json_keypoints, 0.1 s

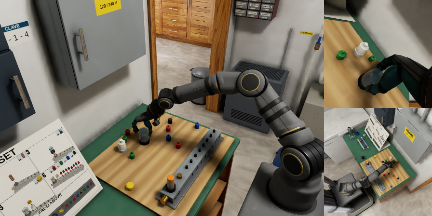R 649 6 888, 0 0 -100, 98 17 0, 51, tips 12 8 105, 17 72 106, 3 71 105. Base. Camera 113 639 1579, 47 -68 -57, -83 -55 -2
{"arm": {"points": [649.3, 5.7, 1008.4, 614.1, -0.5, 888.5, 683.9, 11.8, 888.4], "thumb": [12.5, 7.7, 104.6], "index": [17.4, 71.6, 105.7], "middle": [3.2, 70.6, 105.2]}, "base": [0.0, 0.0, 0.000]}

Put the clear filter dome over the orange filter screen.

{"arm": {"points": [649.3, 5.7, 1008.6, 618.1, 0.1, 888.6, 680.1, 11.1, 888.5], "thumb": [12.5, 12.8, 104.6], "index": [17.4, 68.1, 105.7], "middle": [3.2, 65.7, 105.2]}, "base": [0.1, -0.1, 0.000]}
